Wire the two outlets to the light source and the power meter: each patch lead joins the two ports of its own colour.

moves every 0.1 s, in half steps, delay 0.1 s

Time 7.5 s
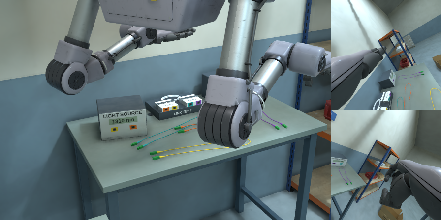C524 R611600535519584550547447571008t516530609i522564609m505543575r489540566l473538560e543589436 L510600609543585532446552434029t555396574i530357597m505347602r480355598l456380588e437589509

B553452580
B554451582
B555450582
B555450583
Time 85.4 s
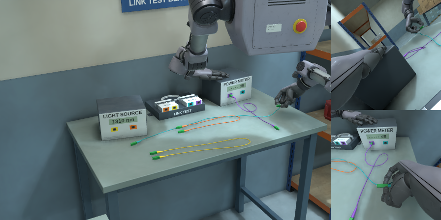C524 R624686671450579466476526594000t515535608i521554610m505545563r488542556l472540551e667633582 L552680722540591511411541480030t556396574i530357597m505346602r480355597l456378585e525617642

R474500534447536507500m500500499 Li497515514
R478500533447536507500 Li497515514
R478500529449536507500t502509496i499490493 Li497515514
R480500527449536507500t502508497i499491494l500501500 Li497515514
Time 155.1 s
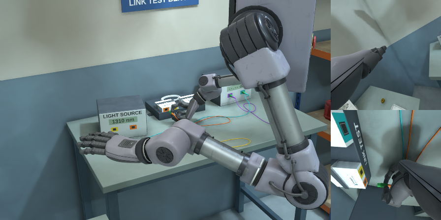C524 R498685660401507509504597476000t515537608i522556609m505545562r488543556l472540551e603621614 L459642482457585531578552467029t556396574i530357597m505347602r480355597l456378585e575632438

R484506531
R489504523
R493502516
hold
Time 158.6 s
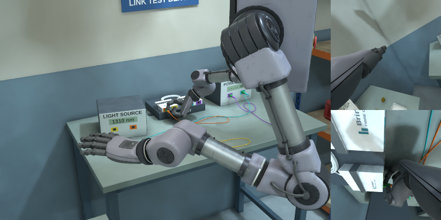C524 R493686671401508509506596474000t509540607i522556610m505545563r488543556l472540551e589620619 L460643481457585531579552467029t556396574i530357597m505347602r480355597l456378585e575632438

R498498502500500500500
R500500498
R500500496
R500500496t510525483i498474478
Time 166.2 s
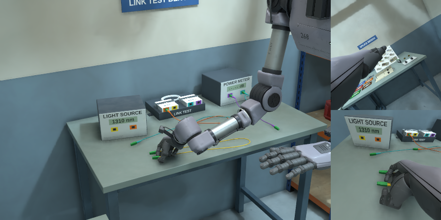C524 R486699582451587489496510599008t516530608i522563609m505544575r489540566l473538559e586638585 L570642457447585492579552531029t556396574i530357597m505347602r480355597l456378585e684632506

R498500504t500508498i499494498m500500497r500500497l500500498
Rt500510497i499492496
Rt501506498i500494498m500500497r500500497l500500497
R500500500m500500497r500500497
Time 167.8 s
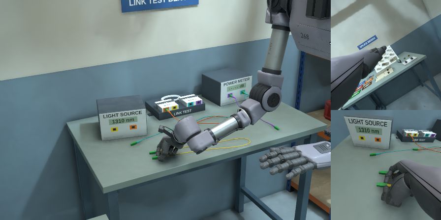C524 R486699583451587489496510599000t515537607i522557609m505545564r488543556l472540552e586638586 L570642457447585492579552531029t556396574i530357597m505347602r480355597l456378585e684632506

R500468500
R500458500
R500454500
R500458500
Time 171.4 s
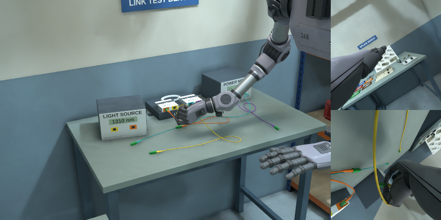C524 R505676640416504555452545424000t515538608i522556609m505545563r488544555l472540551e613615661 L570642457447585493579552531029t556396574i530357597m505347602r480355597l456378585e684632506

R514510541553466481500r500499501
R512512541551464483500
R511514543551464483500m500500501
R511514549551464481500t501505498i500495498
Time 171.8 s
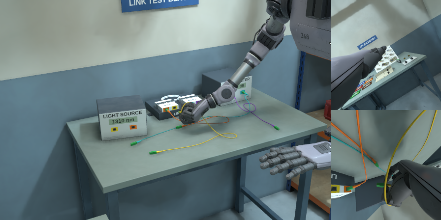C524 R508678648405498530480577440000t515537608i522556609m505545563r488543556l472540551e608603671 L570642457447585493579552531029t556396574i530357597m505347602r480355597l456378585e684632506

R511516551547466483500t501504498i500496498
R505518552539470486500
R499518548529478490500
R496514538516488493500t501505498i500495497
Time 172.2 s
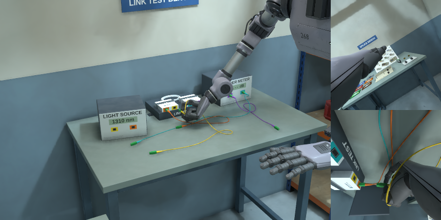C524 R509682658400503506501594466000t515537608i522556609m505545564r488543556l472540551e600592678 L570642457447585493579552531029t556396574i530357597m505347602r480355597l456378585e684632506

R494512526t501504498i500496498m500500499
R495506512
hold
R500500500m500500501l500500501
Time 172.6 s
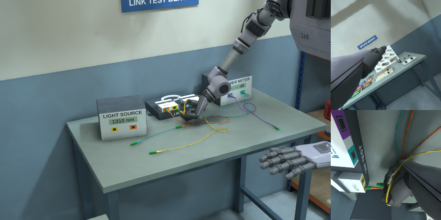C524 R508684663400505503504596471000t515537608i522556609m505545563r488543556l472540551e596591679 L570642457447585492579552531029t556396574i530357597m505347602r480355597l456378585e684632506

hold
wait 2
R495506512
R490510525502500498500
R486508531
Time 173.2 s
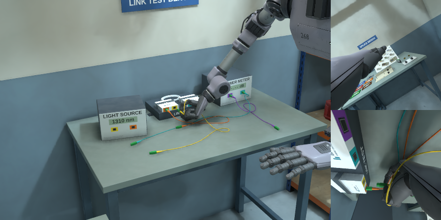C524 R508685665400505503504596471000t515537608i522556609m505545564r488543556l472540552e596591678 L570642457447585492579552531029t556396574i530357597m505347602r480355597l456378585e684632506

R488506529502498498500
R491504523
R493502516
hold
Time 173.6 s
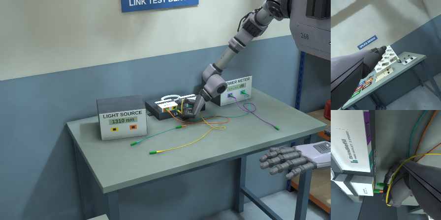C524 R505686670400506502505596472000t515537608i522556609m505545564r488543556l472540552e593590678 L570642457447585493579552531029t556396574i530357597m505347602r480355597l456378585e684632506

hold
R500500500
hold
R500500502
R498500504498498498500
R498498508
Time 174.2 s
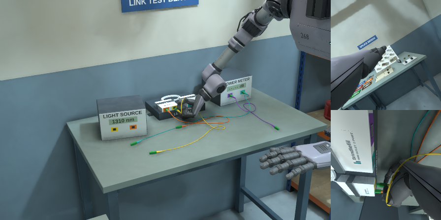C524 R505686671400506502506596472000t515537608i522556609m505545564r488543556l472540552e592590678 L570642457447585492579552531029t556396574i530357597m505347602r480355597l456378585e684632506

R496498508
R498500508
R498500508
R496500508
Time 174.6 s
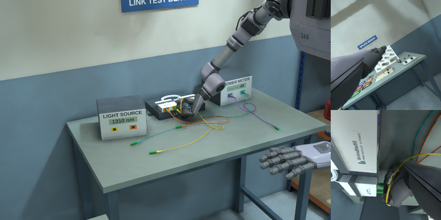C524 R505686672400507501507596472000t515537608i522556609m505545564r488543556l472540552e591589679 L570642457447585492579552531029t556396574i530357597m505347602r480355597l456378585e684632506

Rt502505498i500495497
R498500504500500500500t502506498i500494497m500500499l500500499
Rt502507497i499493496
Rt502508497i499492496
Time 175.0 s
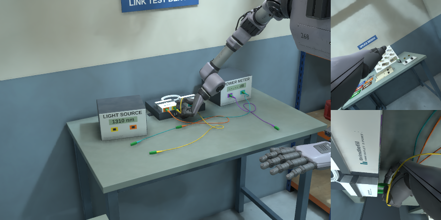C524 R504686673400507501507596472000t514537608i522556609m505545564r488543556l472540552e591589679 L570642457447585492579552531029t556396574i530357597m505347602r480355597l456378585e684632506

R498498504t503512495i499489494
R496496506t505520489i499482488m500500501l500499501
R493494510t506525484i498477482
R493494514t506525483i498476481
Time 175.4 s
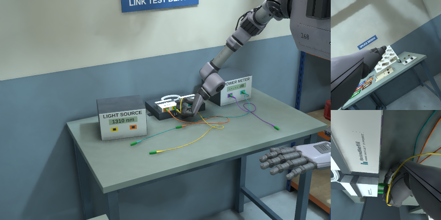C524 R504686673400507501507596471000t514538608i522557610m505545563r488543556l472540551e590589679 L570642457447585492579552531029t556396574i530357597m505347602r480355597l456378585e684632506

R491496515m500500499l500501499
R489496519i498475480
R489494521r500500499
R487494523
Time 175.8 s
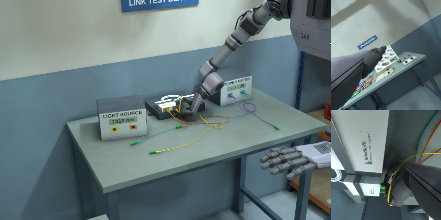C524 R503686674400507501507595471000t510540607i522557610m505545563r488543556l472540551e589589679 L571642457447585492580552531029t556396574i530357597m505347602r480355597l456378585e684632506

R487494523
hold
hold
hold
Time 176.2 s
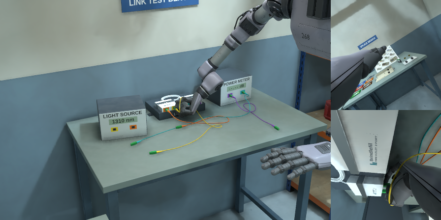C524 R503686676400507501507595470000t509541606i522557610m505545563r488543555l472541551e589588679 L571642457447585492580552531029t556396574i530357597m505347602r480355597l456378585e684632506

R493496510502500500500
R498498502500500500500
R500498498
R500500496
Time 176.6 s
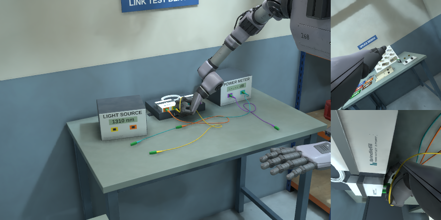C524 R503686676400508501507595470000t508541606i522557610m505545563r488543555l472541551e589588679 L570642457447585492579552531029t556396574i530357597m505347602r480355597l456378585e684632506

R500500496
Rt511524484i498474478
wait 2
R498498500t510521486i498476481m500500501r500500501l500499501
R498498502t508510494i499486490m500499505r500499505l500498504
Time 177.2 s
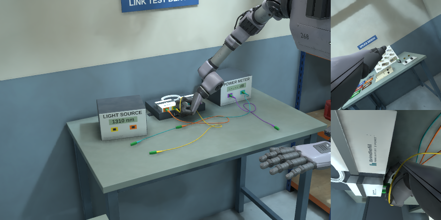C524 R503686676400508501507595470000t509541607i522557611m505545563r488543555l472541551e589589679 L570642458447585493579552531029t556396574i530357597m505347602r480355597l456378585e684632506

R498496502t504496501i500499497m500499509r500498508l501498506
R500496502t503490502i500505499m500501508r500500507l500500506
R506496502t504489502m500500506r500499505l500499505
R516496501t504492501i500504499r500499503
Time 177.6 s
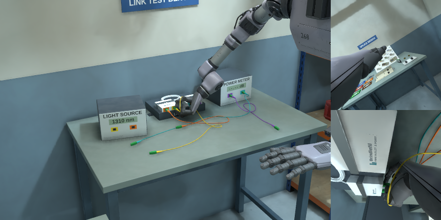C524 R503686676400507501507595470000t512538607i522559610m505544571r489541563l473539556e589588679 L570642457447585492579552531029t556396574i530357597m505347602r480355597l456378585e684632506

R530496494m500499502
R537494484i500501500
R542492471t501497500
R543488457
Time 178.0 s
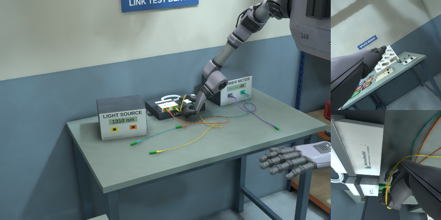C524 R509684675400508501507595470008t516530608i522563609m505543574r489540566l473538559e591586680 L570642457447585493579552531029t556396574i530357597m505347602r480355597l456378585e684632506

R535482454
R527476460500500500500
R516474469t499500500
R511476479
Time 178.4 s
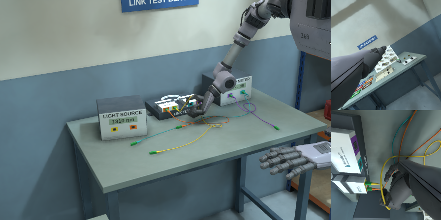C524 R516681665400508501507595470010t517528608i522563610m505543574r489540566l473538559e595581682 L570642457447585493579552531029t556396574i530357597m505347602r480355597l456378585e684632506

R507486488
R502494496t499500500
hold
R500500500t499501500
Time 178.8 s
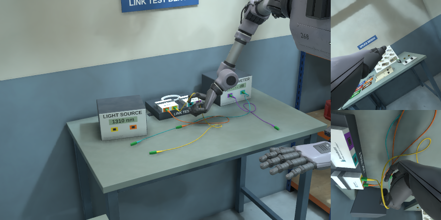C524 R518677662400508501507595471009t516528608i522563610m505543574r489540566l473538559e595578683 L570642457447585493579552531029t556396574i530357597m505347602r480355597l456378585e684632506

R500500496498502500500
R497496480488514503500
R494490464477526509500t500500501
R495488452469534512500
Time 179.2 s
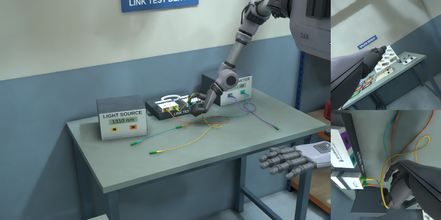C524 R517677661400507505505594467008t515530608i522563610m505543574r489540566l473538559e596580683 L570642458447585493579552531029t556396574i530357597m505347602r480355597l456378585e684632506

R493488449463540514500
R491488449457544513500
R491488453457544515500
R489490457457542515500t499499500
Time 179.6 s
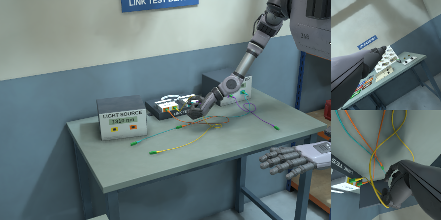C524 R516674652406504533484581444008t516530609i522563610m505543574r489540566l473538559e610593677 L570642457447585492579552531029t556396574i530357597m505347602r480355597l456378585e684632507

R488492459455542515500
R488492461455540515500
R486492465453540517500t500500499
R486492467453540517500
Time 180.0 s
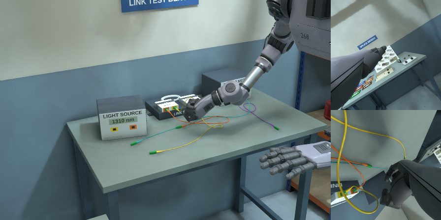C524 R514673644420509559456557431009t515529609i522563610m505543574r489540566l473538559e619608665 L570642457447585492579552531029t556396574i530357597m505347602r480355597l456378585e684632507

R486494469455538517500
R484496469453538517500
R482496471453536517500
R482496473453536517500
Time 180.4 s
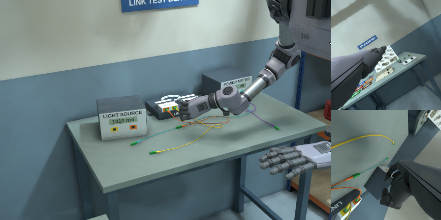C524 R512672637438525575429524433009t515529608i522563610m505543574r489540566l473538559e622620652 L570642457447585492579552531029t556396574i530357597m505347602r480355597l456378585e684632507

R480498475451536517500
R480498475451536517500
R479500479453534517500
R477502479451536517500
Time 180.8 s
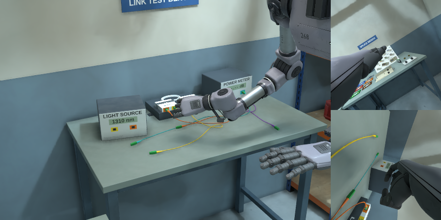C524 R508672632455546576412492453009t515529608i522563610m505543574r489540566l473538559e620628640 L570642457447585492579552531029t556396574i530357597m505347602r480355597l456378585e684632507

R475502480451536517500
R473504482453534517500
R473506486453532517500
R475506488457530515500
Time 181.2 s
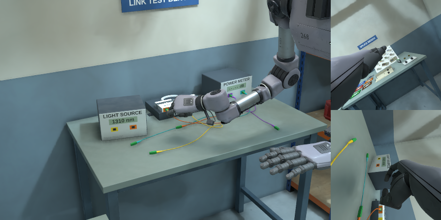C524 R503674627466568565406468485009t515529608i522563610m505543574r489540566l473538559e615634631 L570642457447585492579552531029t556396574i530357597m505347602r480355597l456378585e684632507

R479504491461526512500
R482506493467522510500
R486504495475516509500
R492502498486510503500
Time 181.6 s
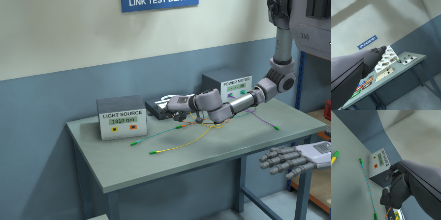C524 R498676624471582549410459515009t515529608i522563610m505543574r489540566l473538559e610636627 L570642457447585492579552531029t556396574i530357597m505347602r480355597l456378585e684632506

hold
hold
hold
hold
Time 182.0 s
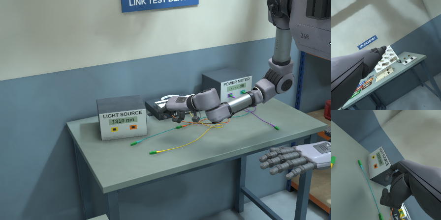C524 R497676624471585545411459521009t515529608i522563610m505543574r489540566l473538559e608636626 L570642457447585492579552531029t556396574i530357597m505347602r480355597l456378585e684632506

B501501499
B503504492
B507510479
B511518464
B516525451
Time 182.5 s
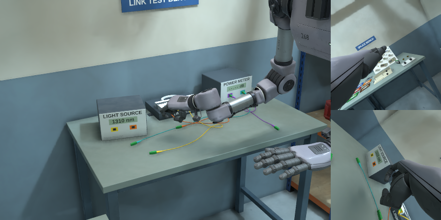C524 R500676627473585546412459525009t515529608i522563610m505543574r489540566l473538559e610636625 L566643457447585495581552527029t556396574i530357597m505347602r480355597l456378585e682632503

R500502496 B520529441
B523533433
B524535430
B524535428
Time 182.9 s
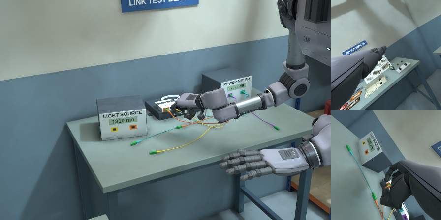C524 R512676634482585550418459541009t515529608i522563610m505543574r489540566l473538559e620636613 L546642455447585505584552512029t556396574i530357597m505347602r480355597l456378585e670632481

B523533431
B522531437
B519527446
B514520458
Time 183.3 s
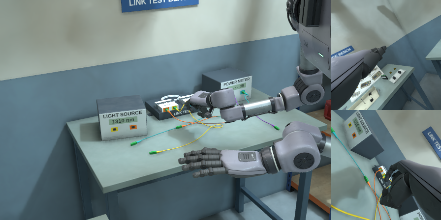C524 R527676639493585553428459556009t515529608i522563610m505543574r489540566l473538559e629636597 L523642457449585515585552494029t556396574i530357597m505347602r480355597l456378585e649632457

B509513472
B504506486
hold
hold
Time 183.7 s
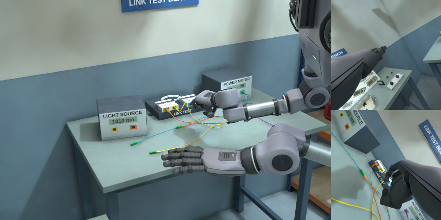C524 R533676641497585553433459562009t515529608i522563610m505543574r489540566l473538559e631636589 L515642460450585519584552488029t556396574i530357597m505347602r480355597l456378585e639632448

hold
hold
hold
hold
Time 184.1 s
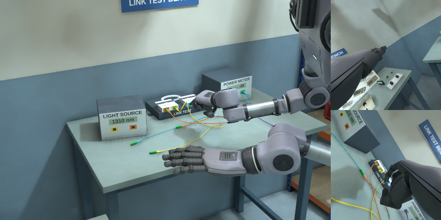C524 R533676641497585553433459561009t515529608i522563610m505543574r489540566l473538559e631636589 L516642460450585519584552488029t556396574i530357597m505347602r480355597l456378585e639632448

R485500487496500502500
R466500470488502505500
R437500448473506512500
R416502437461510520500
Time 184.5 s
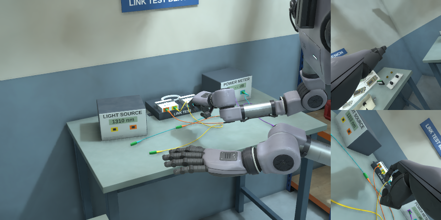C524 R528676636495588547435461565009t515529608i522563610m505543574r489540566l473538559e628638586 L516642460450585519584552488029t556396574i530357597m505347602r480355597l456378585e639632448

R400506438450510523500
R393510443442510526500
R392514459440512526500
R390522471442512526500
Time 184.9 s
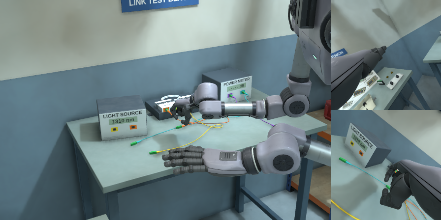C524 R505679622480597512446479582009t515529608i522563610m505543574r489540566l473538559e610640578 L516642460450585519584552488029t556396574i530357597m505347602r480355597l456378585e639632448

R387530483446512525500
R388536491450510523500
R408540498463508518500
R436544500477506513500
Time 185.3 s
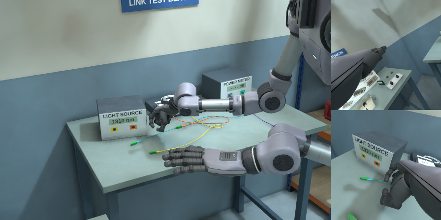C524 R480686617463590477455505589009t515529608i522563610m505543574r489540566l473538559e590637582 L516642460450585519584552488029t556396574i530357597m505347602r480355597l456378585e639632448

R466540500490502505500
R486532499
R498518502
hold
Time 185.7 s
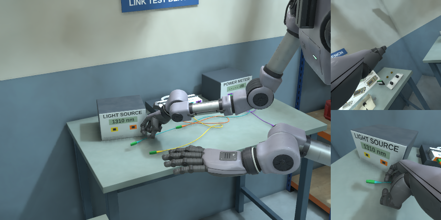C524 R473693616460587470456510589009t515529608i522563610m505543574r489540566l473538559e580634583 L516642460450585519584552488029t556396574i530357597m505347602r480355597l456378585e639632448

R502500500
hold
R496500500
R482504495
R465506490500500502500
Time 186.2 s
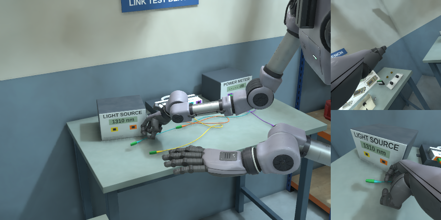C524 R473693616460587471456510589009t515529608i522563610m505543574r489540566l473538559e579633583 L516642460450585519584552488029t556396574i530357597m505347602r480355597l456378585e639632448

R453510487
R451512487
R467518490500502500500
R488522497
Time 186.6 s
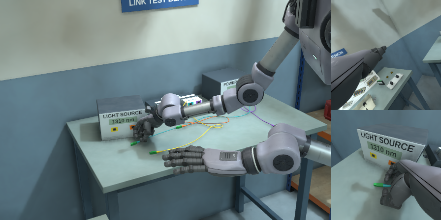C524 R463695614459586471456509589009t515529608i522563610m505543574r489540566l473538559e568628581 L516642460450585519584552488029t556396574i530357597m505347602r480355597l456378585e639632448

R500522500
R502512500500500500500
R500506500
hold
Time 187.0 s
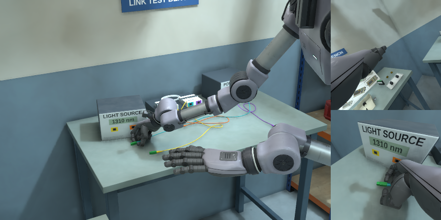C524 R462699613459586471456509590009t515529608i522563610m505543574r489540566l473538559e564626581 L516642460450585519584552488029t556396574i530357597m505347602r480355597l456378585e639632448

hold
R498500502t500501501i500499500
R496500504t501501500
Rt501505499i500495498m500500498r500500498l500500499
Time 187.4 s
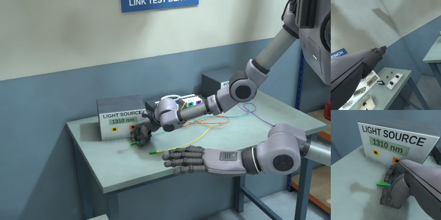C524 R461699614459586471456510590008t515530608i522563609m505543574r489540566l473538559e564625581 L516642460450585519584552488029t556396574i530357597m505347602r480355597l456378585e639632448

Rt501509497i499492496m500500497r500500497l500500497
Rm500500497r500500497
Rt500507498i499494498m500500497r500500497l500500498
Rt500502500i500498500m500500497r500500497l500500498
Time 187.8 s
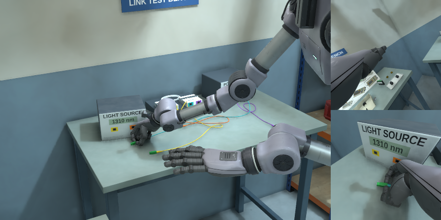C524 R461700614459586471456510590000t516536606i522557607m505543571r489540563l473538557e563625581 L516642460450585519584552488029t556396574i530357597m505347602r480355597l456378585e639632448

Rt500501501i500499501m500500497r500500497l500500498
Rt500502500i500498500m500500497r500501497l500500498
Ri500497500m500500497l500501498
Rt500503499m500500497r500501498l500501498
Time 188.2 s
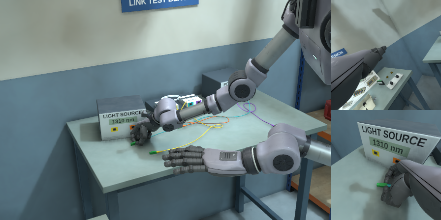C524 R461699614459586471456510590000t516536607i522556608m505543567r488541559l473538554e563625581 L516642460450585519584552488029t556396574i530357597m505347602r480355597l456378585e639632448

Ri500497499r500501498l500501498
R500500500i500497499m500501498
R500494500r500501499l500501499
R500484500
R500470500
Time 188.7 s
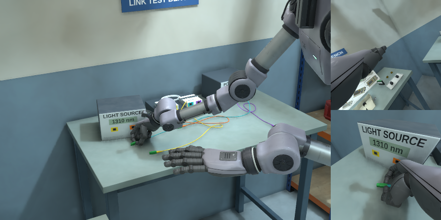C524 R461699614459586471456510590000t515536607i522556609m505544564r488542557l473539552e563625581 L516642460450585519584552488029t556396574i530357597m505347602r480355597l456378585e639632448

R502458500
R508448493
R517450485
R521464479t501504499i500496498
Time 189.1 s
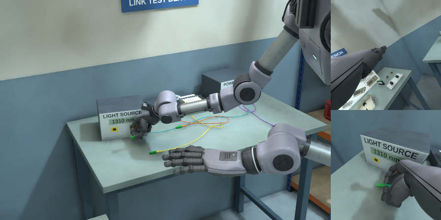C524 R462690614459586471457509590000t515536607i522556609m505544564r488543556l472540552e569629581 L516642460450585519584552488029t556396574i530357597m505347602r480355597l456378585e639632448

R521478479t501505498i500495497m500500499
R515488485t501507498i499494497l500501499
Rt501504499i500496499
hold
